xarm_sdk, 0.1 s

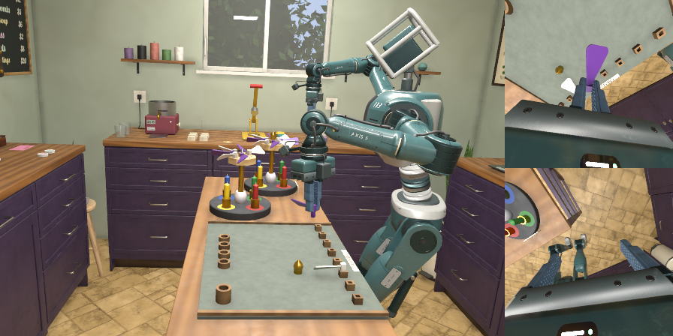R 383 -291 1140, 0 0 -100, 0 -100 0, 110. L 273 573 1027, -6 3 -100, -61 -80 1, 12. Base. Camera 189 1582 1368, 23 -94 -24, -97 -24 4
right.set_servo_cartesian([382.8, -290.7, 1139.7, 180.0, -0.1, 0.0])
right.set_gripper_position(850)
left.set_servo_cartesian([273.1, 573.4, 1026.5, 179.4, 4.0, -37.3])
left.set_gripper_position(89)
base.move(0.0, 0.0, 0.0)

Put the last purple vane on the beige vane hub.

right.set_servo_cartesian([382.8, -290.8, 1139.4, 180.0, 0.0, 0.0])
left.set_servo_cartesian([303.3, 534.4, 1042.5, 179.1, 3.7, -53.3])
left.set_gripper_position(0)
base.move(-0.1, 0.2, 0.0)
